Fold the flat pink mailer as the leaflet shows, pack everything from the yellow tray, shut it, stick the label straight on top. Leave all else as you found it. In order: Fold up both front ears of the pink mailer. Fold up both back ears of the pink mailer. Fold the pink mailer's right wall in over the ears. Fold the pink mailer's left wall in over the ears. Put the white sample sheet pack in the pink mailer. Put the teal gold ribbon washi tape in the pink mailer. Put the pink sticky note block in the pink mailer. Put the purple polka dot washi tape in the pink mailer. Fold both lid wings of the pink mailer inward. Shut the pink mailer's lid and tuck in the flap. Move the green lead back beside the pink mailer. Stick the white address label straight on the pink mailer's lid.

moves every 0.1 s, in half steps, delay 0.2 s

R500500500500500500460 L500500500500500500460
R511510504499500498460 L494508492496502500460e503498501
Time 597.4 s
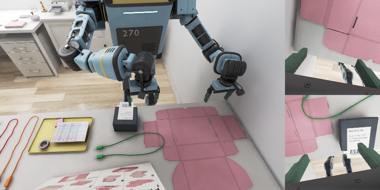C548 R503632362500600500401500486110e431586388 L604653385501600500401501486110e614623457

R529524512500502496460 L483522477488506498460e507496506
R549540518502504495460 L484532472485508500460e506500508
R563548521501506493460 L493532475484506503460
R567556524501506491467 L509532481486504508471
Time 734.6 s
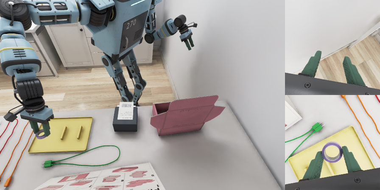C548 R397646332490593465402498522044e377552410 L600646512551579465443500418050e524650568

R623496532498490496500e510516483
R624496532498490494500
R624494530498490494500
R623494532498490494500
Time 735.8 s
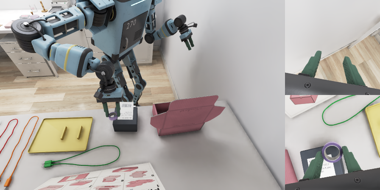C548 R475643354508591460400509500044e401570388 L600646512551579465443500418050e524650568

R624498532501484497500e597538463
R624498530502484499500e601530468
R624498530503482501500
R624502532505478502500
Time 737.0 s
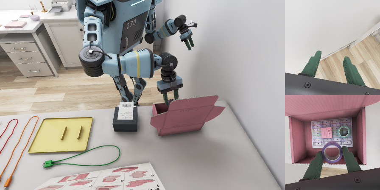C548 R542642371520594471406510468044e454586379 L600646512551579465443500418050e524650568

hold
hold
R499526498505500507500
R498554496511500511500
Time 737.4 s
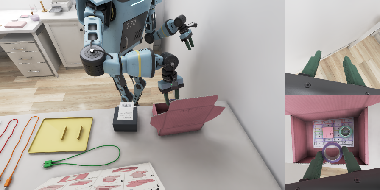C548 R541642371520594471406510467044e454585379 L600646512551579465443500418050e524650568

R500576496515500515500
R499582494516500517500
R499574498513500514500
R499558498506500508500
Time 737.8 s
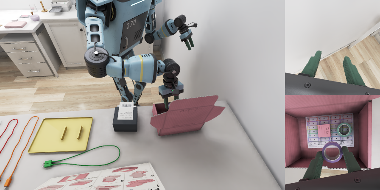C548 R541654370511597479405504468044e460591381 L600646512551579465443500418050e524650568

R499546498
R500538500500500500500
R500524500
R500508500
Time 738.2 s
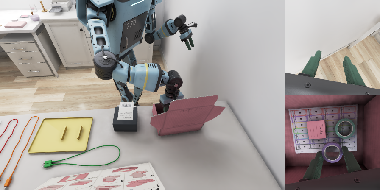C548 R541665370506598484405500468044e463594383 L600646512551579465443500418050e524650568

hold
hold
R500500500500500500515 L502492499502508499508
R500496500 L503482497506520499500
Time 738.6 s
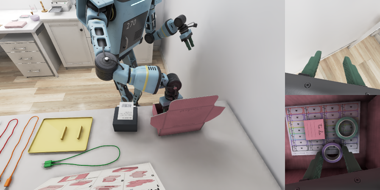C548 R541668370506598484405500468044e463596384 L600646512551579465443500418050e524650568

R500474500e497482493 L507472495510530498500
R500448500499500498500 L508466492512536497500
R501426502492500492500 L508462492512542497500
R501416506487500486500 L508458494514546496500
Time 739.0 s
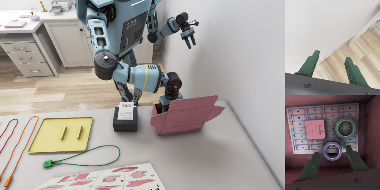C548 R541663370507598483405501468059e462593382 L601641511544580460427506432058e534648570

R500416511485496485500 L508456494514548496500e591464524
R506424519486492487500 L508456494514546498500e601448542
R516438537488482492500 L508456494516546497500e600436546
R524450555490470498500 L510456493515548496500e594430542
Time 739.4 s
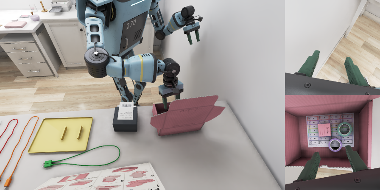C548 R541648372516595475406507466059e457588380 L602633510533584456410513458058e548644574

R528464571491460504500 L508458494514548496500e586426539
R533470582492454506500 L508456494514546498500e580422533
R537468591492452508500 L509454496514546498500e572416526
R537470593492450508500 L507458497514546496500e562418519
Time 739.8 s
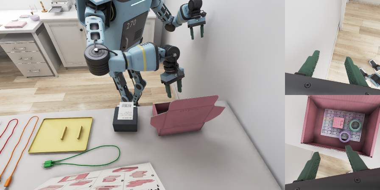C548 R547637387524593473420503440059e460584379 L604623508518589458402519497058e572625585

R537470593492448508500 L507462497512542497500e550430511
R537470591492450508500 L506466498510536498500e538442503
R537468591492450508500 L504472498508528499500e528454499
R537470593490450507500 L504484498506520499500e519470498
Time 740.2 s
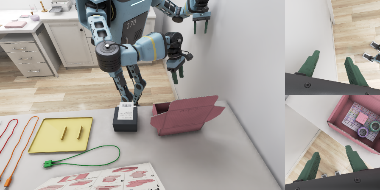C548 R555630407529593477448495415059e472581382 L606615508507593463406519529058e584609587

R537470593490450507500 L502492499502510499500e508486499
R535468592492450508500 Le503496501
R532468586492452508500
R529476577494458507500e553476532 L500502500500500500500
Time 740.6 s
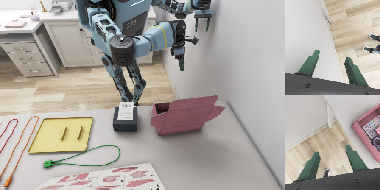C548 R563623427532593481483486402059e486577388 L606612508505594465410519539058e586605587

R523480560495468504500
R518486542496476502500
R509494522498488501500
R503496507500496500500 L499498498
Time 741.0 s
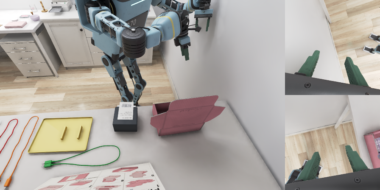C548 R567619441532594486509482402059e495573394 L606613508504594465410519539058e586605588

hold
hold
hold
B502497495
B506492487
